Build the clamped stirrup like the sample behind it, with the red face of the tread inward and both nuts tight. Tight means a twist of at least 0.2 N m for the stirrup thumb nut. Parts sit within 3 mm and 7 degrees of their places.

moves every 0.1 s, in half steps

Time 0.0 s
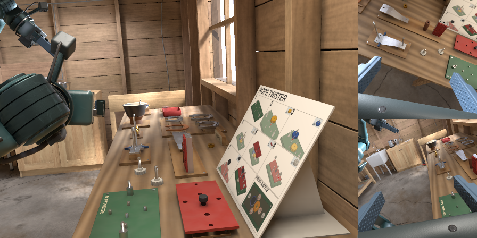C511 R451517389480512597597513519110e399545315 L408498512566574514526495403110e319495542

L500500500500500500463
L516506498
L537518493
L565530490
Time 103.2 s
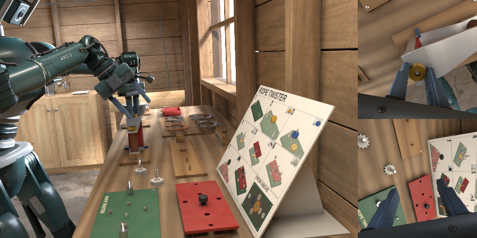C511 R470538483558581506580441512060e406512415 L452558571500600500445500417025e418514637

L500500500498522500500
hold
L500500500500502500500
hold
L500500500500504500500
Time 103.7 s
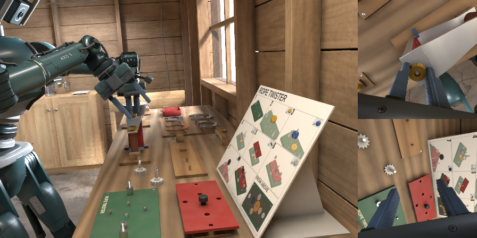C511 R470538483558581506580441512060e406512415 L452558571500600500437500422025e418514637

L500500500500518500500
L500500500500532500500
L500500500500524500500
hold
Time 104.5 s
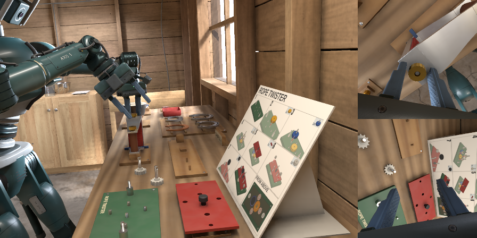C511 R470538483558581506580441512060e406512415 L452558571500600500426500433039e418514637

hold
L500496500
L500478500
L500456502500500498500
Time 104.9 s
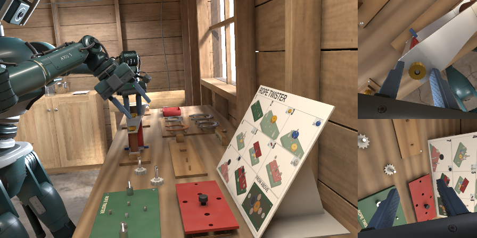C511 R470538483558581506580441512060e406512415 L452556571500600500426500433042e418513637

L504440507498492492500e496468509
L508434515497482486518
L517446525493470479500
L526464531489462474500
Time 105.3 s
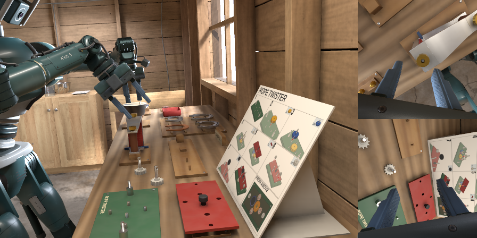C511 R470538482558581506580441512060e406512415 L454543574511599498436505423052e415507641

L535472534489462472500
L544472536486462470500
L540470535482460471500
L528472536481462472500
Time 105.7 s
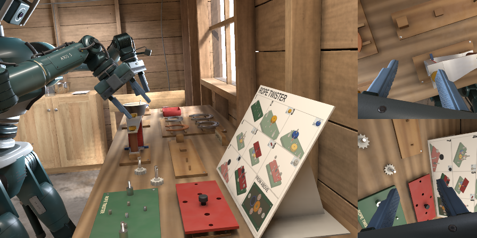C511 R470538483558581506580441512060e406512415 L462537582533594493463506407060e407506648

L506470533481464472500
L485470531481466474500
L475476525482472480500
L478484518486480485500
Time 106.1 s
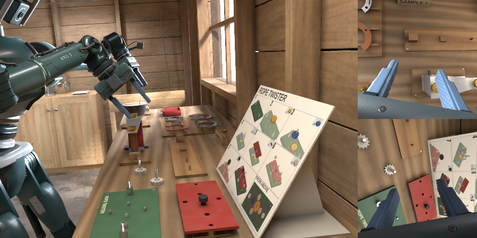C511 R470537483559581506580441512060e406512415 L461531589553584491489497401060e394505655

L488492509494490491500
hold
hold
hold
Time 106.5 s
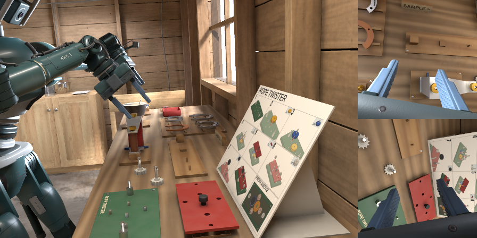C511 R470538482558581506580441512060e406512415 L459530590557582491493494400060e390505657

hold
hold
hold
hold
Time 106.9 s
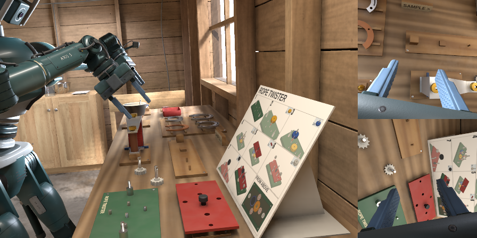C511 R470538483558581506580441512060e406512415 L459530590557582491493494400060e390505657

hold
hold
hold
hold
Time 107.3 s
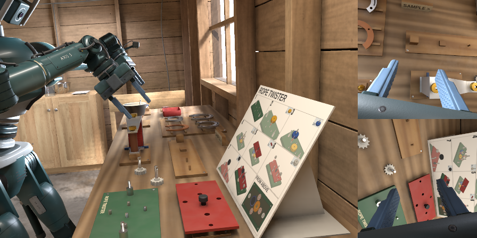C511 R470538483558581506580441512060e406512415 L459530590557582491493494400060e390505657

done
